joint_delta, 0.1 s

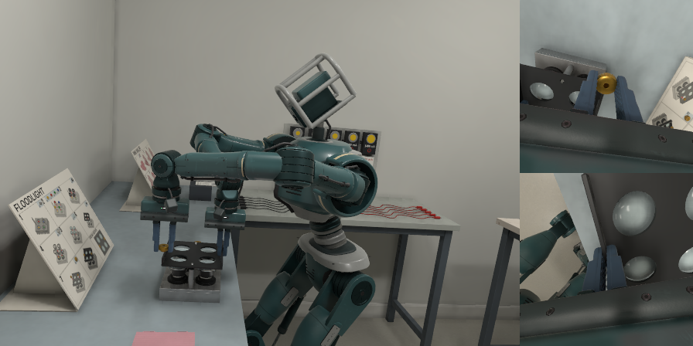R joints 103 -4 -104 90 -78 75 20, 368 108 112, 2 1 -100, 95 -31 1, 4. L joints 109 31 -112 76 -71 82 114, 550 186 171, 0 -2 -100, 96 -29 0, 23. Torso joints 353. Base. Camera 752 1159 574, -41 -89 -20, -91 40 9

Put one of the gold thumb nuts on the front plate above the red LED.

R495498496500496496498496 L500501500501500500500492 B500500500
